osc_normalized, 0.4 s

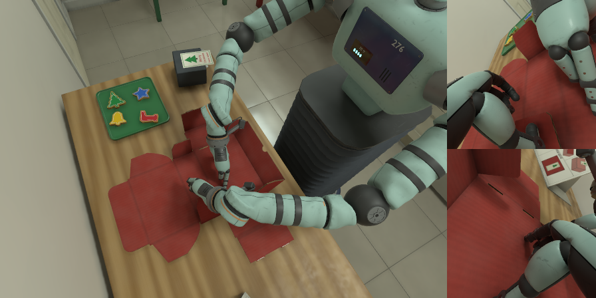R 504 4 10, 0 -1 -100, 34 94 -1, 62, tips 13 -11 102, 13 91 103, 5 36 62. L 596 47 30, 6 -12 -99, -46 88 -14, 26, tips 15 -12 91, 13 -66 91, 5 -36 62. Base. Camera 680 285 759, -25 -41 -87, -89 44 5

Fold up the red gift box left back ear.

[0.000, 0.000, 0.000, 0.000, 0.000, 0.000, -0.18, 0.000, 0.000, 0.000, -0.006, -0.001, 0.001, 0.000, 0.000, 0.000, -0.002, -0.024, -0.043, 0.000, 0.000, 0.000, 0.36, 0.000, 0.000, 0.000, 0.000, 0.000, 0.000, 0.000, 0.000, 0.000, 0.000, 0.000, 0.000]
